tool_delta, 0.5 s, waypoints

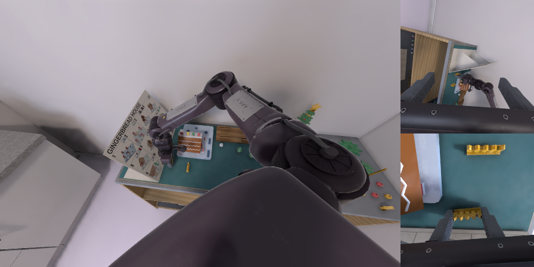R -162 686 339, 0 100 0, 0 0 -100, 47. L -474 353 -179, 4 50 87, -10 -86 50, 110. Base. Head -38 52. Camera 717, 0 79 61, 100 0 0

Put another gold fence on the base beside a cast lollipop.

R513497448500499478490 L500500500 B500500500
